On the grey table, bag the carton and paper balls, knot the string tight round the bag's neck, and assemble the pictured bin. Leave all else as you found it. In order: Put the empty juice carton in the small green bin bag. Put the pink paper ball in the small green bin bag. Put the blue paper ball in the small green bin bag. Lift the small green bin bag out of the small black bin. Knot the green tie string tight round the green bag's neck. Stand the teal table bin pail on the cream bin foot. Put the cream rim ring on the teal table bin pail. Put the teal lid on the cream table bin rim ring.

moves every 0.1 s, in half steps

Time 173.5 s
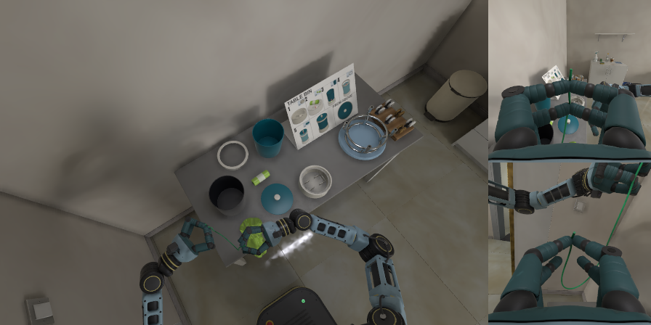C566 R476734273409496459461476589000t518497629i519510630m481520631r481480631e595760271 L454698285573500568568500427000t519505608i519495608m481495608r481505608e417732179

hold
hold
hold
hold
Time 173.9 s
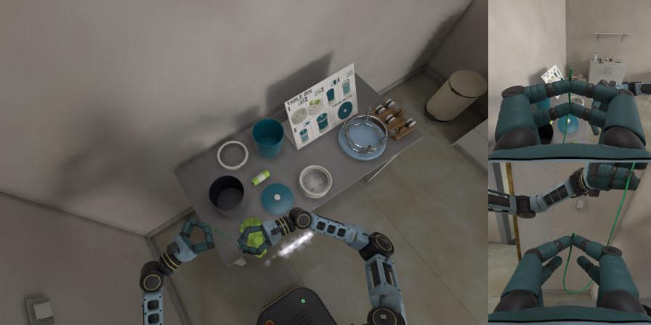C566 R476734273409498458459482589000t518497629i519510630m481520631r481480631e595759272 L454698286574500567567500426000t519505608i519495608m481495608r481505608e418732180

hold
hold
hold
hold
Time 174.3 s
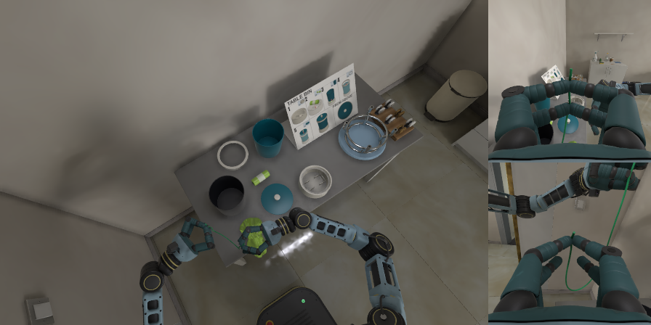C566 R476734273409498458459482589000t518497629i519510630m481520631r481480631e595759272 L454698286574500567567500426000t519505608i519495608m481495608r481505608e418732180

R501498496
R501498496498500501500
R499498498489498493500 L501504498
R498498501477498486500e497482511 L499510498500502500500
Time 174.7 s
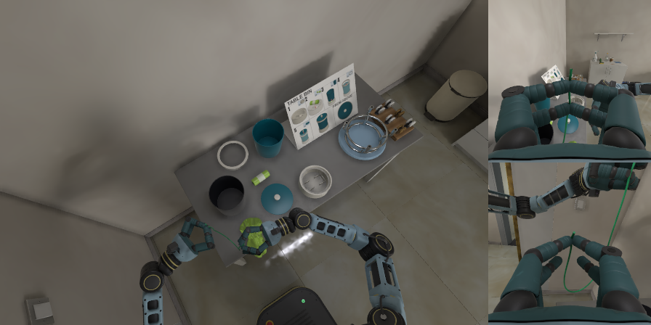C566 R476734273409497458458484590000t518497629i519510630m481520631r481480631e595759272 L454699286574500567567500426000t519505608i519495608m481495608r481505608e418732180

R497496503467496481500 L498516499
R497496505462496478500 L498516501501504502500
R499496502460496476500 L500516500501502504500
R499496502460498478500 L499514498504502505500
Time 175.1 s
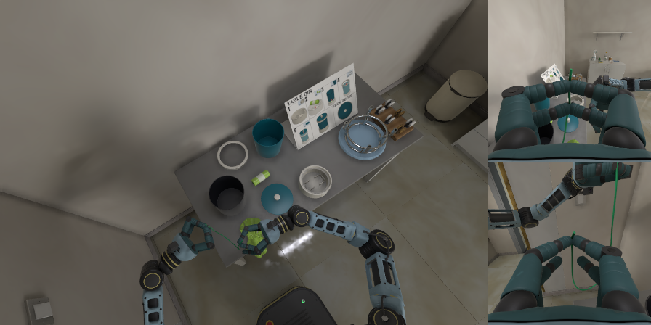C566 R476733274410500456456505590000t518497629i519510630m481520631r481480631e594755274 L453701286575500566566500425000t519505608i519495608m481495608r481505608e418734180

R500498500458500479500 L501514496504502507500e501500502
R500498500459500481500 L501514496507504508500e501498502
R500498500459500481500 L501512496507504508500e501498504
R500498500459500481500 L501512496507504508500e504506505
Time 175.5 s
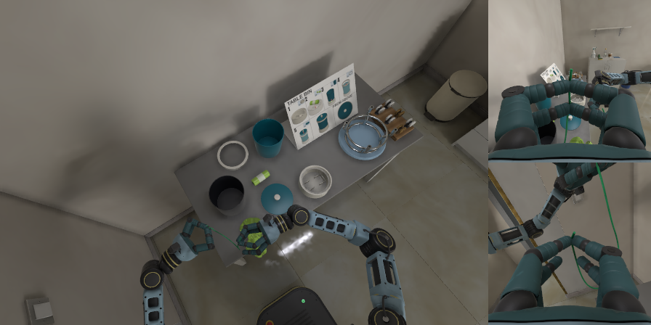C566 R475733274411500455458537583000t518497629i519510630m481520631r481480631e595753275 L453704286576501565565506424000t519505608i519495608m481495608r481505608e418734180

R500496500461500480500 L503510495504502507500e503508503
R500498500460500478500 L503510495504502507500e502506501
R502498499459500481500 L505510494504502507500e500500500
R501498498459500481500 L504508493507504508500e501500504
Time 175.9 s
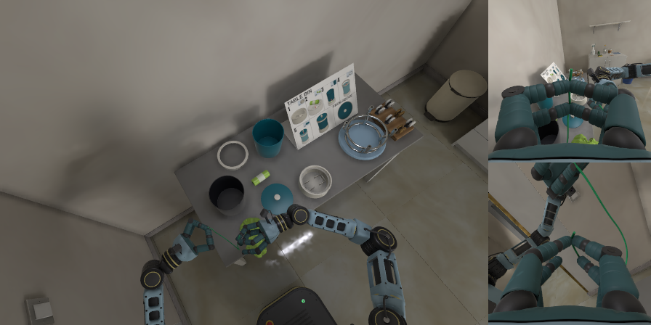C566 R475733275411500455465561571000t518497629i519510630m481520631r481480631e595751276 L453706285577503564563511423000t519505608i519495608m481495608r481505608e418735180

R501500498459500481500 L504508493507504508500
R501498498458500479500 L504508493507502508500
R502500499458500479500e498498501 L506508492504502507500
R501498498459500481500 L507508489504502507500
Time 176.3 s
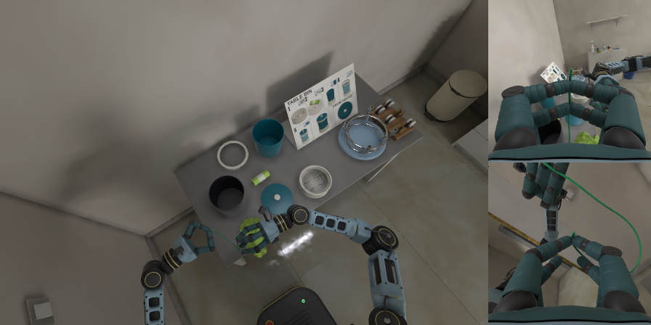C566 R475733275411500455472578556000t518497629i519510630m481520631r481480631e596749276 L454708284578504563561516423000t519505608i519495608m481495608r481505608e418735179

R501498498461500480500 L507506489506504507500
R501498498461500480500 L507506489507504508500
R502498499461500480500e496504499 L509506489507504508500
R501500498459500481500 L511508486505502509500
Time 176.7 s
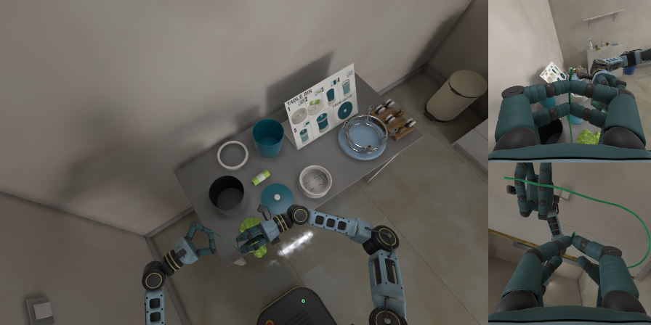C566 R475733275411500455484594532000t518497629i519510630m481520631r481480631e596749276 L455709283579506561559522422000t519505608i519495608m481495608r481505608e418736179

R501500498458500479500 L512508484507502508500
R501498498458500479500 L512506484507504508500
R501498498459500481500e496506499 L511506482509504510500
R501498498459500481500 L511506482509504510500
